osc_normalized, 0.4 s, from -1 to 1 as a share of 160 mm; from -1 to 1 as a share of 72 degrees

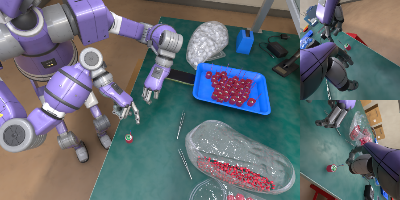R 418 134 869, 29 -35 -89, 73 68 -3, 0, tips 33 78 95, 29 110 121, 5 40 64, -10 38 59. L 359 304 835, 0 0 -100, -50 87 0, 44, tips 15 -17 124, 24 -76 125, 7 -76 125, -10 -40 66. Camera 777 36 1453, -51 32 -80, 52 85 1

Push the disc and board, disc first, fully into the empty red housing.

[-0.098, -0.167, -0.012, 0.121, 0.151, -0.068, 1.00, 0.000, 0.000, 0.000, 0.000, 0.000, 0.000, 0.000, 0.000, 0.000, 0.000, 0.000, 0.000, 0.001, 0.000, 0.000, 0.000, 0.000, 0.000, 0.09, 0.000, 0.000, 0.000, 0.000, 0.000, 0.000, 0.000, 0.000, 0.000, 0.000, 0.000, 0.000]
